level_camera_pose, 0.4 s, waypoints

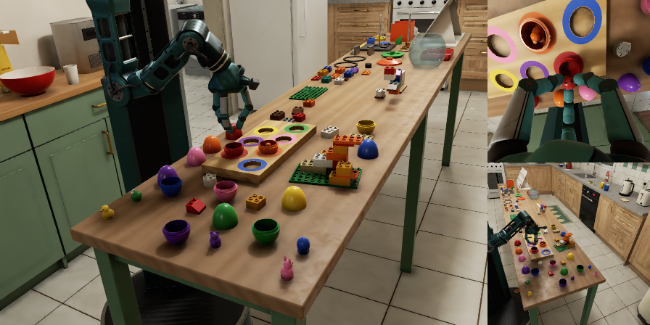R -62 381 1073, 0 100 -1, -96 0 -28, 20, tips 0 -18 153, 16 9 153, -16 9 153. Base. Camera 487, -3 41 91, 100 8 0
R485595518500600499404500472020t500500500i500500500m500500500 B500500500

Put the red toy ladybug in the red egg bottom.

R485601518500600500404500472005t500502499i495497498m505497498
